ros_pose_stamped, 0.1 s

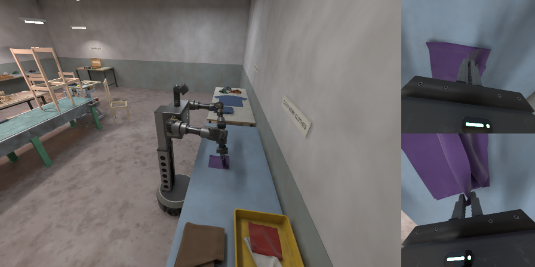R 533 -136 114, 8 -1 -100, 100 0 8, 13. L 518 29 122, 9 0 -100, 100 0 9, 4. Base. Camera 506 -1493 1180, -13 85 -50, 99 16 2
right_pose: {position: {x: 0.5333, y: -0.1357, z: 0.1145}, orientation: {x: 0.708, y: 0.705, z: 0.027, w: 0.031}}
right_gripper: {position: 0.0133}
left_pose: {position: {x: 0.5183, y: 0.0291, z: 0.1215}, orientation: {x: 0.708, y: 0.705, z: 0.030, w: 0.031}}
left_gripper: {position: 0.0039}
base: {forward: 0.0000, left: 0.0000, turn_left: 0.000}

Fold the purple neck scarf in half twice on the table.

right_pose: {position: {x: 0.5211, y: -0.1357, z: 0.1063}, orientation: {x: 0.707, y: 0.704, z: 0.040, w: 0.044}}
right_gripper: {position: 0.0107}
left_pose: {position: {x: 0.5051, y: 0.0291, z: 0.1123}, orientation: {x: 0.707, y: 0.704, z: 0.042, w: 0.043}}
left_gripper: {position: 0.0009}
base: {forward: -0.0001, left: 0.0000, turn_left: 0.000}
